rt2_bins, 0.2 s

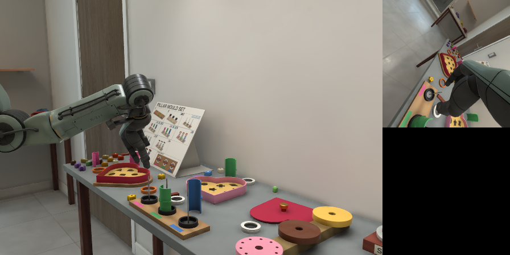R 415 -417 971, 24 -21 -95, 65 76 0, 33, tips 19 20 149, 20 93 151, 8 52 90, -13 48 80. Base. Camera -550 -895 1262, 94 30 -17, 31 -95 -1

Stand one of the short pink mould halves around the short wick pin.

0 140 163 137 128 127 118 182 128 128 128 128 128 128 128 128 128 128 128 128 128 128 128
